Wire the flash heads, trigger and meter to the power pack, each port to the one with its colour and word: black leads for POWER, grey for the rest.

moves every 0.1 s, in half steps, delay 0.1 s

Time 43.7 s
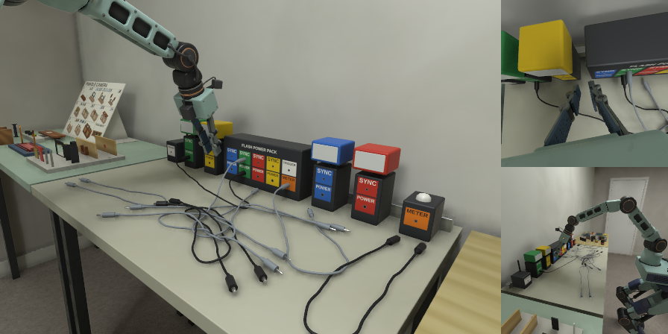C515 R475549484520589541587503450022e408459392

R572486438496488499500
R571488437496488499500
R572490438499486499500e541500472
R568500440499486499500
R560516446496488499500
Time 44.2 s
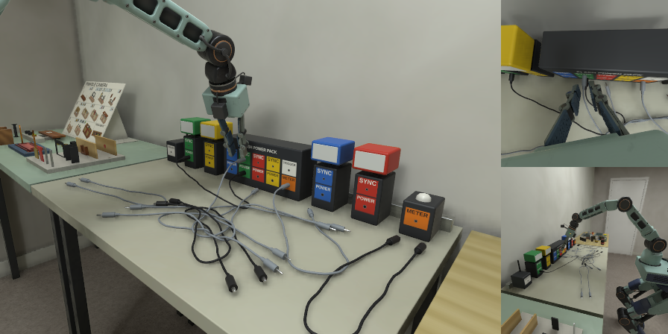C515 R495546467516590541592501462022e420457383

R548532459496488499500
R534546471499490499500
R523546480499492499500
R512536489499494499500
R507520495
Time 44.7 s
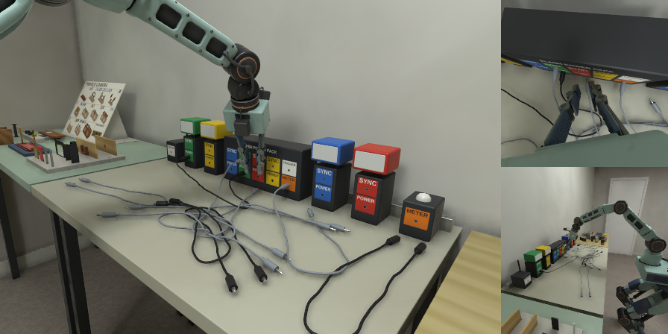C515 R505556458513591540596500471022e430462380

hold
hold
R500500500
hold
R500506500500502500500
R499512501500506500500
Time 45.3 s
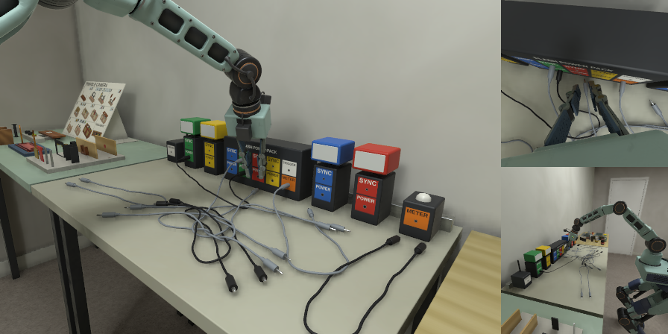C515 R505558457513591540596499471022e431463380

R499524501500510500500
R499534501500514500500
R497542500500514500500
R497536503500510500500
R499528501500506500500
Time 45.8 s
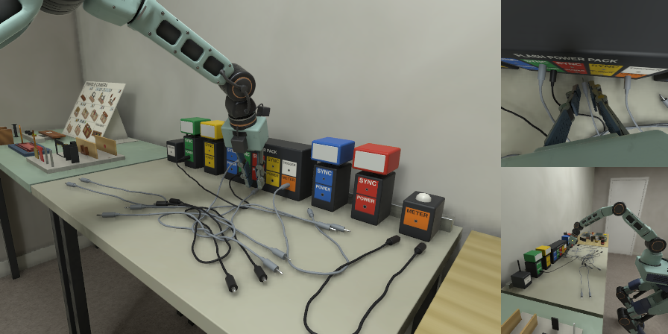C515 R505566458517591539592499462022e431464382

R500518500
R500510500
R500502500
hold
hold
R500500500500500500478
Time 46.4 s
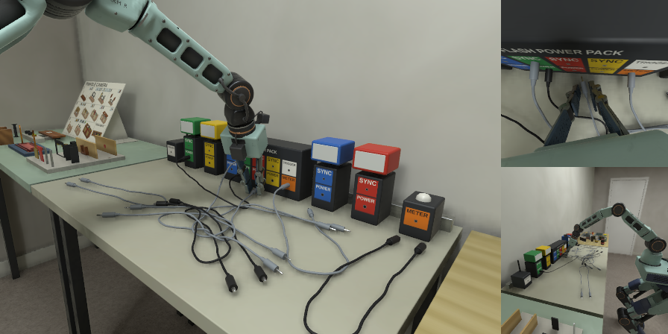C515 R505570458517591538592499460022e431465383

hold
hold
hold
hold
hold
